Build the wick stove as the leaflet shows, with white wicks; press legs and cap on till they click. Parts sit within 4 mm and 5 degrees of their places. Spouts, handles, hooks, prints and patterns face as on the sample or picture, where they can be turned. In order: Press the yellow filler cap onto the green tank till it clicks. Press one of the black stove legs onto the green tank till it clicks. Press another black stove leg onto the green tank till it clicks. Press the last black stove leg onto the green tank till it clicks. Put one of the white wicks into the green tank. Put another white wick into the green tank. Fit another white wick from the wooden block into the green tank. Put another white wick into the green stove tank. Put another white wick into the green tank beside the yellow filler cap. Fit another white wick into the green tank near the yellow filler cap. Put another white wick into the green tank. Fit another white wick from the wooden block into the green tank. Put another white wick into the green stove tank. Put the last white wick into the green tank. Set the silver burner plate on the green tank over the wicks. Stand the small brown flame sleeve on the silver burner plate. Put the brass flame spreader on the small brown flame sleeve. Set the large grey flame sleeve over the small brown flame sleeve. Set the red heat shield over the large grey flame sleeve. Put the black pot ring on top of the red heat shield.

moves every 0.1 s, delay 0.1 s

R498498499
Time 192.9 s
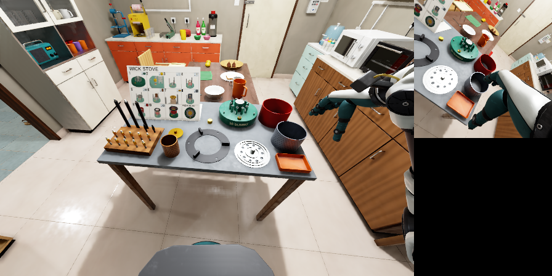C546 R591570330500600500500500600096t515488623i521606624m504606625r487607622l472604602e614582259 E499539

R498496499
R499490499e500494499
R499483499501500500500e497488500
R499476499e494485502
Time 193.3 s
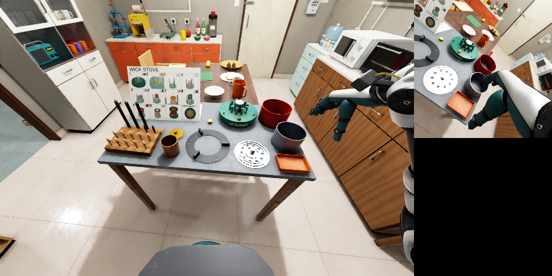C546 R591570331500600500500500600096t515488623i521606624m504606625r487607622l472604602e614583260 E499539

R498474499e490485507
R498472499e489483508
R498475500e491482504
R499476500e493481502
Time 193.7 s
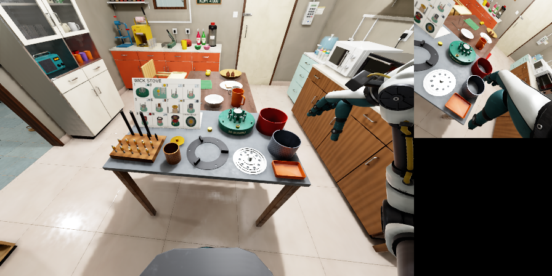C544 R591569335500600501500499600096t515488623i521606624m504606625r487607622l472604602e610587268 E499539

R499477500e494481501
R498477499e495481501
R498478499e496481499
R499478499e497480498
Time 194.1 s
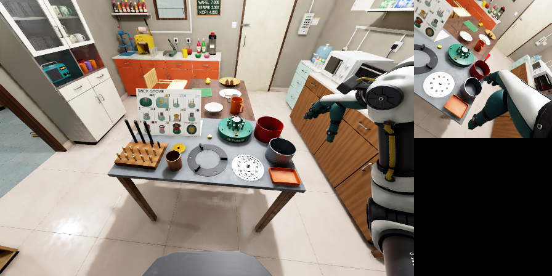C542 R591570338499600500500500600096t515488623i521606624m504606625r487607622l472604602e607589273 E499539

R499478500e499479497
R499478500e499479496
R499478499e500479496
R499477499e501478496
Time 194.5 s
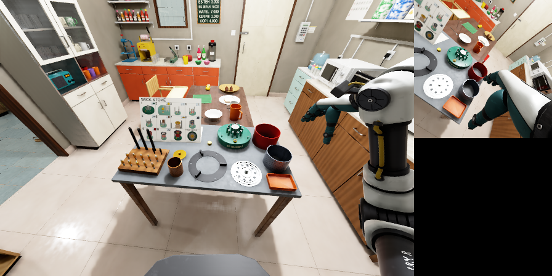C541 R591571341499600500499500600096t515488623i521606624m504606625r487607622l472604602e604591277 E499539

R498475499e501477496
R498473499501500500500e502475496
R498475498e503476494
R498482498e505480490
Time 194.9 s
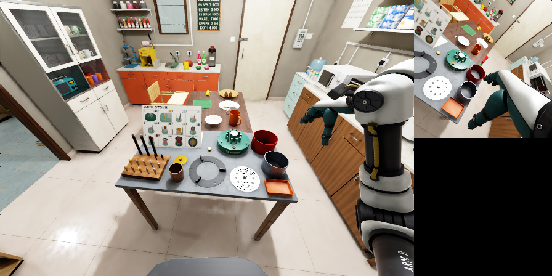C540 R591572343499600501499499600096t515488623i521606624m504606625r487607622l472604602e603592278 E499539

R498490499e505488492
R499496499
hold
hold
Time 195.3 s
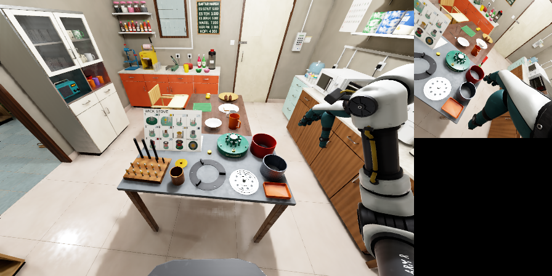C540 R591574344499600501499499600096t515488623i521606624m504606625r487607622l472604602e604592277 E499539

hold
hold
R507492504
R518488509
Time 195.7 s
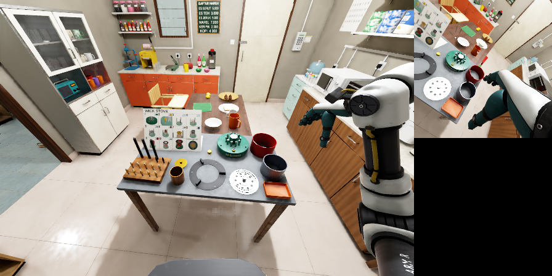C540 R591573344499600501499499600096t515488623i521606624m504606625r487607622l472604602e604592277 E499539

R532485515
R539489520
R535508523500503500500
R525530523500507499500
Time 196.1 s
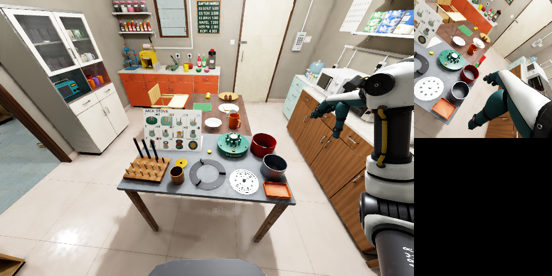C540 R605569351499600501500499600096t515488623i521606624m504606625r487607622l472604602e604587281 E499539

R516544521500508499500
R512549519501508499500
R511551516501508499500
R510553513500509499500
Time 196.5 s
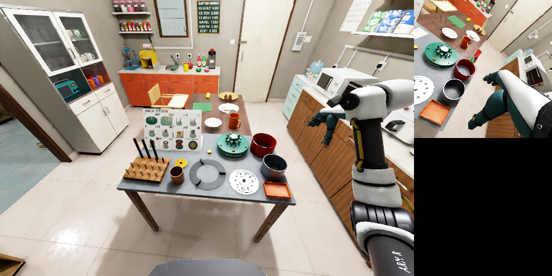C540 R612588359499600501511499599096t515488623i521606624m504606625r487607622l472604602e602593279 E499539

R509552508500508499500
R507553503500508500500
R505554497500508500500
R504554493500508500500
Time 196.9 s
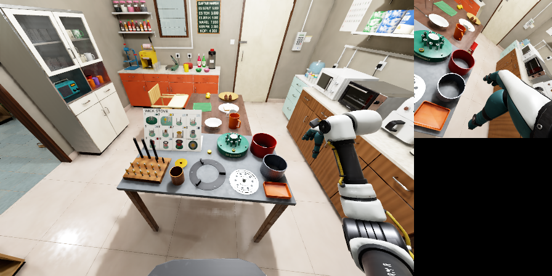C540 R616611363499600500522500598096t515488623i521606624m504606625r487607622l472604602e599603273 E499539

R503554490500508499500
R502550487500507499500
R498538476500505500500
R495523465
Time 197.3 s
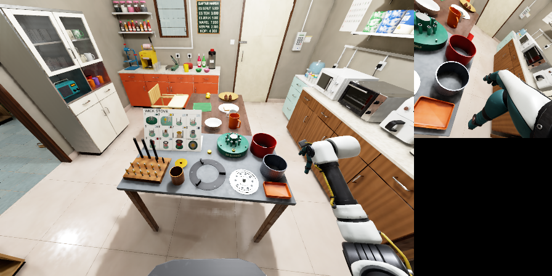C540 R618633358500600500532500595096t515488623i521606624m504606625r487607622l472604602e598612262 E499539

R493512457
R492507456
R491505462500500500500
R492504471
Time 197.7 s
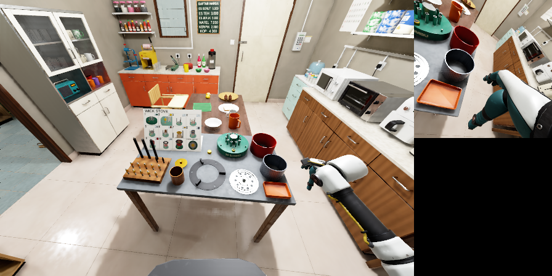C540 R615639342501600501534499594096t515488623i521606624m504606625r487607622l472604602e610605241 E499539

R494502485
R496500495
hold
R499499501
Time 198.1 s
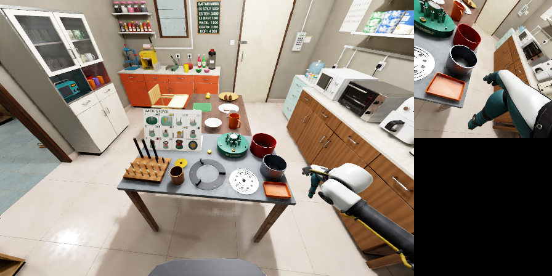C540 R614640336500600501534499594096t515488623i521606624m504606625r487607622l472604602e620589232 E499539

hold
hold
hold
Ri501500500r500494501l500499500
Ri502500500m501500500r500467498l502482507
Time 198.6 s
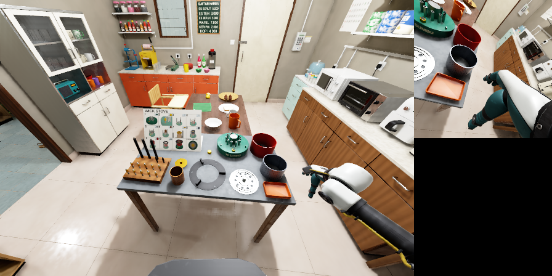C540 R614640336500600501534499594096t515488623i521606624m504606625r487607622l472604602e620589232 E499539

Rm502500500r502438474l505451500
Ri502500500m502500500r502444453l507437475
Rr503468451l505455455
Rr502493471l503483458
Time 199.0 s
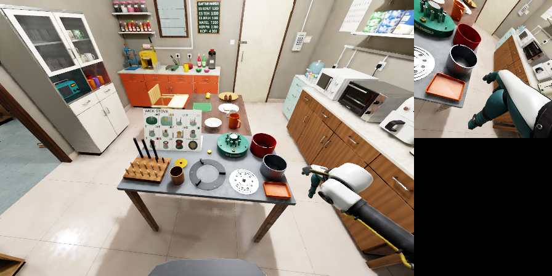C540 R614640336500600500534499594096t515488623i523606624m506606625r489547598l476556603e620589232 E499539

Rr500499490l500499479
Rl501500496
Rr500500496l501501497 B501500502
Rr500500498l501500498 B504500510
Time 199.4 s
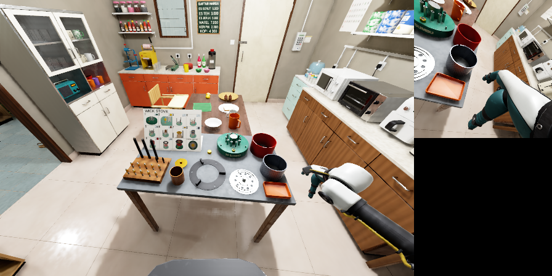C540 R614640336500600500534499594096t515488623i524605624m506606625r490540570l478538562e620589232 E499539

Rr500500498l500501498 B508501523
Rr500501499 B512501536
B517501547
B521502556
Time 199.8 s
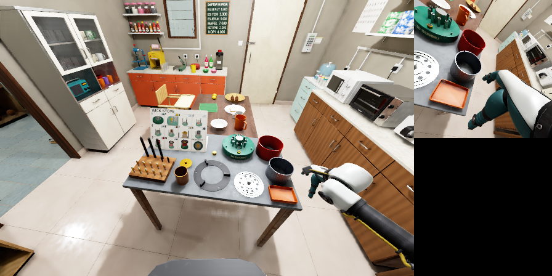C539 R614640337500600501534499594096t515488623i524605624m506606625r490540567l479539560e619590234 E499539

B523502564
B525503571
B527503576
B528503578
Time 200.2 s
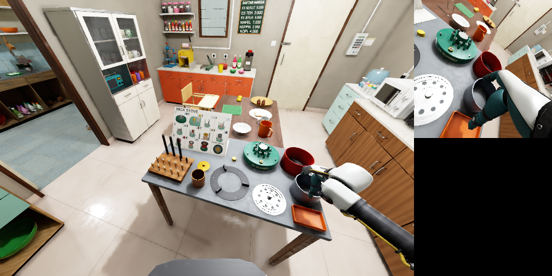C540 R613640336500600501534499594096t515488623i524605624m506606625r490541566l479539560e619590233 E499539

B528503577
B526503574
B525503571
B522503564
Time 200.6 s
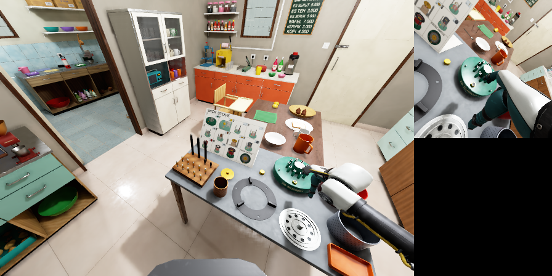C540 R613640336500600500534500594096t515488623i524605624m506606625r490541566l479539560e619589232 E499539

B520502555
B516501545
B512501533
B507501521
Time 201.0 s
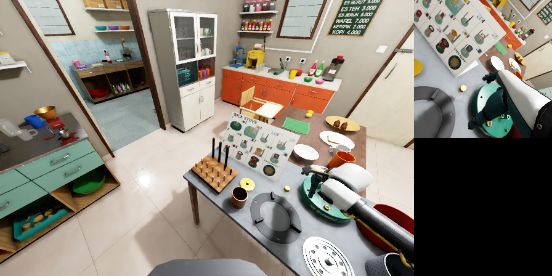C540 R614640336500600500534500594096t515488623i524605624m506606625r490541566l479539560e620589232 E499539

hold
hold
hold
hold
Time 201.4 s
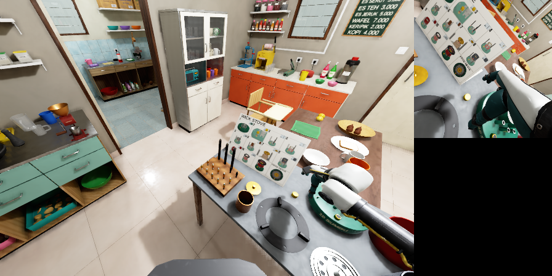C540 R614640336500600500534500594096t515488623i524605624m506606625r490541566l479539560e620589232 E499539

hold
hold
R501510504t500511501i500485501m500488500
R503522507
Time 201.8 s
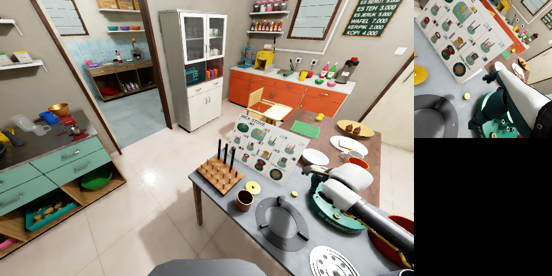C540 R614640336500600500534499594096t515488623i524605624m506606625r490541566l479539560e620589232 E499539

R505537512t500513501i500487500m500488500
R507546515t500512500i500490500m500488500
R508553516500501500500t500513500i500488500m500488500
R508551515t500512500i500488500m500488500
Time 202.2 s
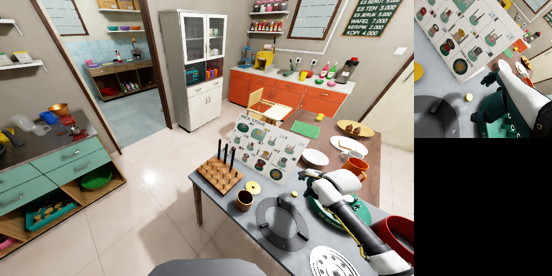C540 R616654340500600500534500594073t515502624i524588625m506592625r490541566l479539560e605612237 E499539

R506542512t500511500i500496500m500489500
R504529508500500499500t500504500i500496500m500495500
R502514504t500503500m500495500
R500503501t500503500i500497500
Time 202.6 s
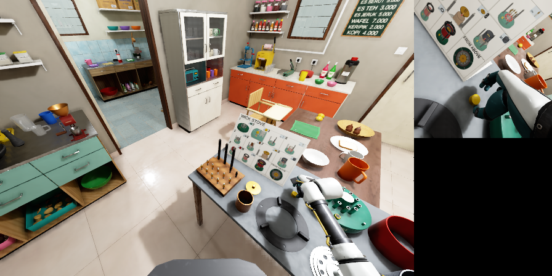C540 R619672345499600500534501594048t515516624i524578626m506578625r490541566l479539560e593622244 E499539

Rt500509499i499495499m500494499r500500499l500500499
Rt500502500i500499500m500499500l501500500
Rl501500500
hold
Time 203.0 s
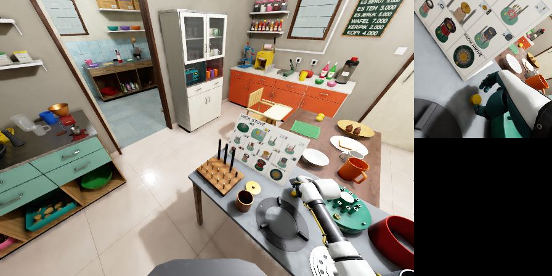C540 R619673346500600500534500594040t515520624i524574625m506574625r490540566l479539559e592623244 E499539

Ri500501500
R499497500
hold
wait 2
R499506498
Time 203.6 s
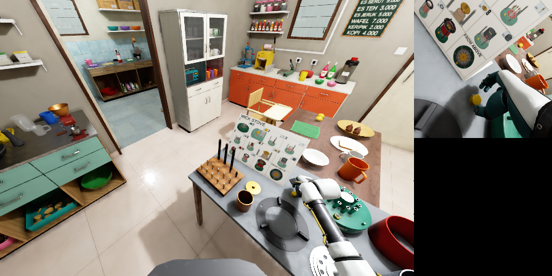C540 R619673346500600500534500594042t515518624i524575625m506575625r490540566l479539559e592623244 E499539

R499513498500501500500t500505500i500495500m500495500
R499516498
R499511500t500505500i500495500m500495500
R499506500t500505500i500495500m500495500
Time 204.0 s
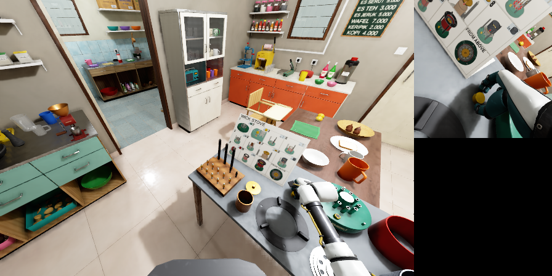C540 R619678345500600500535500594033t515522624i524571625m506571625r490540566l479539559e590624245 E499539

Rt500504500i500495500m500495500
R499499499t500504500i500495500m500495500
Rt500505500i500495500m500495500
Rt500500499i500499500m500495500
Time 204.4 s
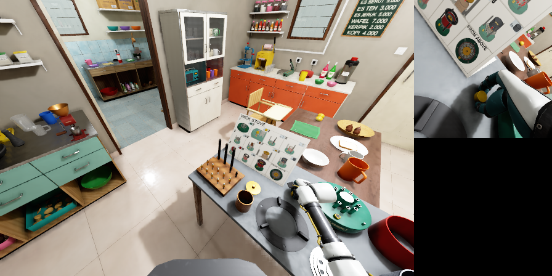C540 R619679345500600500535500594025t515526625i524566626m506565626r490540566l479539559e589625245 E499539

Rt500504499i500498499m500498499
Rt501509498i499497499m500497498r500500498l500500498
Rt501514497i499495499m500497498r500500497
Ri499495499m500496498l500500497
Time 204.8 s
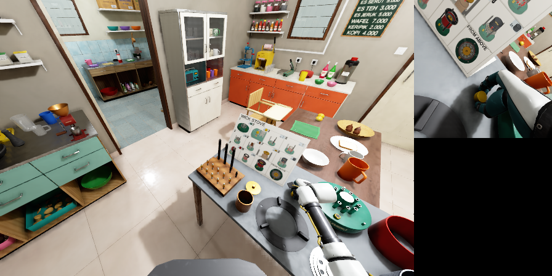C540 R619679345500600500535500594023t515527624i524565625m506564625r490540565l479539558e589625245 E499539

R499493500500501500500i499493498m500494498r500500497
R500483499500504500500r500500497l501500498
R502471496500508500500l501501498
R506463490500511500500r500500497l500501498
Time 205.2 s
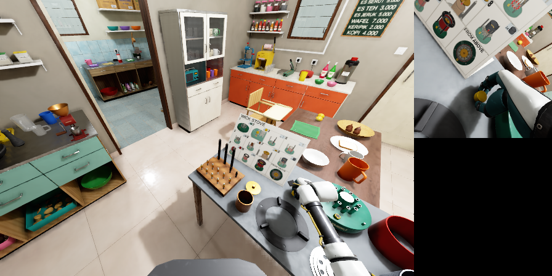C540 R619675345500600500538500592022t516528624i524565625m506564625r490540561l479539556e590624244 E499539

R510465486500513500500
R511475484500515500500t500512497r500501497l500500498
R510484486500517500500
R507491490500518500500r500501498l500501498
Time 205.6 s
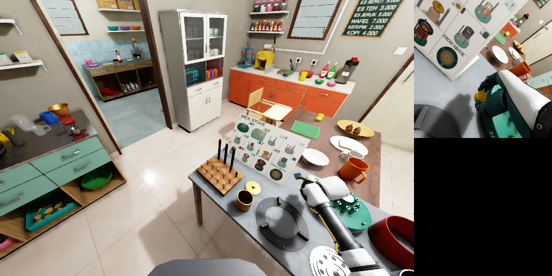C540 R624663339500600500556500583022t515528624i524565625m506564625r490541558l479540553e598619239 E499539

R505494492500519500500
R504496493500519500500
R506496491500519500500r499501499l500501499
R508496488499519500500
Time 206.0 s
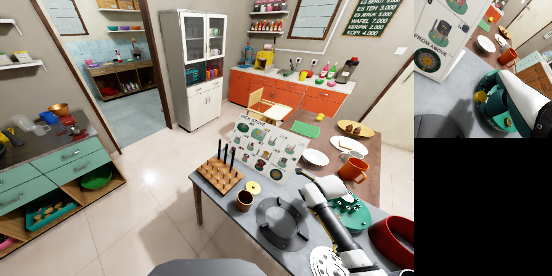C540 R626662336500600501576500565022t515528624i524565625m506564625r490541557l478541552e597619239 E499539

R510495486499519500500
R512495484500519499500
R512495483500518499500
R512494482500518500500
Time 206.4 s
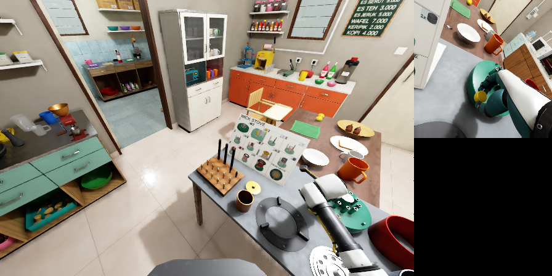C540 R631660330500600501591500542022t515528624i524565625m506564625r490542556l478542551e597619239 E499539

R512494483499519500500
R512495483499519500500
R512495483500519500500
R512495483500519500500
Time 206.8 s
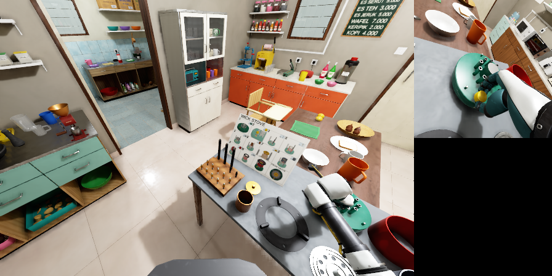C540 R636659323500600500599500517022t515528624i524565625m506564625r490542556l478542551e600617238 E499539

R512494483500519500500
R512495483499519500500
R511495486499518500500
R507496490500518500500
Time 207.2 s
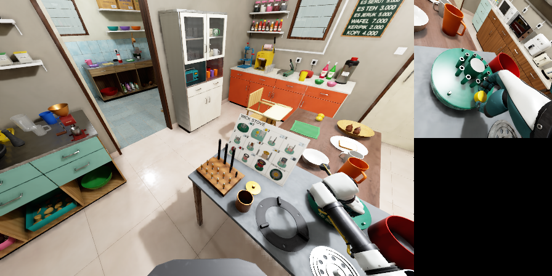C540 R641657316500600500599500490022t515528624i524565625m506564625r490542556l478542551e603614238 E499539

R505500492500515500500
R505507491
R505508492
R503504495
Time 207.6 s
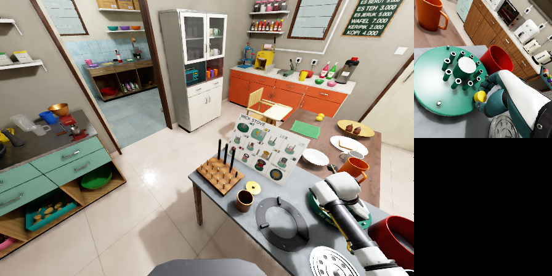C540 R644659312500600500596500473022t515528624i524565625m506564625r490542556l478542551e603614239 E499539

R500500499
hold
hold
hold
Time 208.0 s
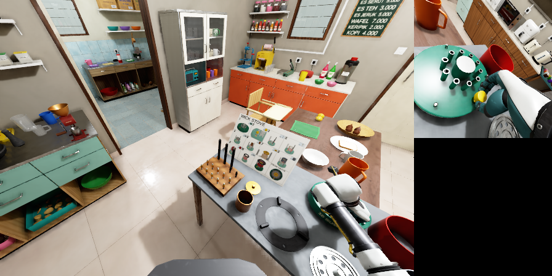C540 R645660312500600500596500474022t515528624i524565625m506564625r490542556l478542551e604613238 E499539

hold
R498499500
hold
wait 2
R499503500499500499500
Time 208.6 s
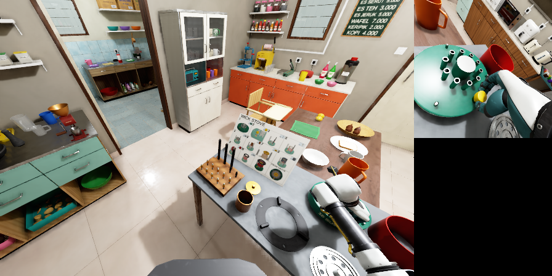C540 R645660312500600500596500474022t515528624i524565625m506564625r490542556l478542551e603614238 E499539

R498509500
R498511499499500499500
R498510499
R499506500
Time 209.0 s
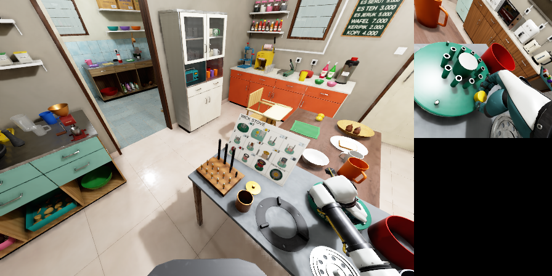C540 R644663311500600499596499474022t515528624i524565625m506564625r490542556l478542551e601616239 E499539

hold
hold
hold
Rt500506499i500497499m500497499
Rt500501500i500500501m500499500
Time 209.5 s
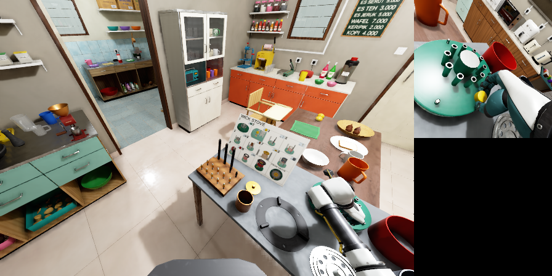C540 R644665312501600499597499474022t515528624i524565625m506564625r490542556l478542551e600617239 E499539

Rt500498500i500502500m500502500
Rt500496500i500504500m500504500
Rt500495499i500506499m500507499r500499502l500499501
Rt500496500m500506500r501497503l501498505
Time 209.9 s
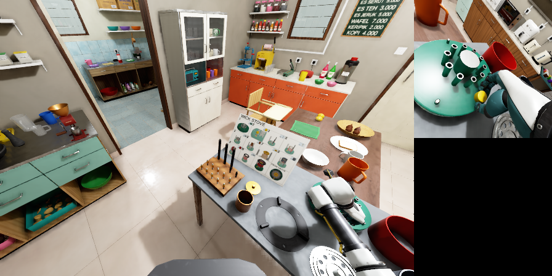C540 R644665311501600499597499474028t515524625i524568625m506567625r490542556l478542551e600617239 E499539

Rt500498500i500502500r500499506l500499503
Rm500501500l501498505
R499495500t500501500r500499503l500499504
R499490500r500500502
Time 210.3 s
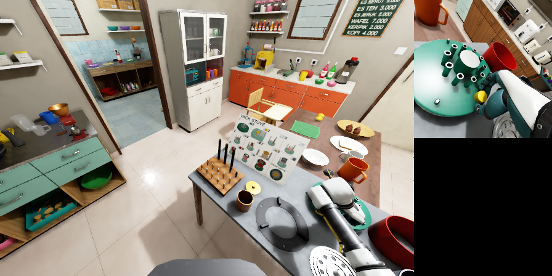C540 R644665311501600499597499474035t515521624i524571625m506572625r490540562l478540556e599617239 E499539

R499487500r500500502
R499487500r500500502l501500501
R499489499r500500502l501500501
Rr500500502
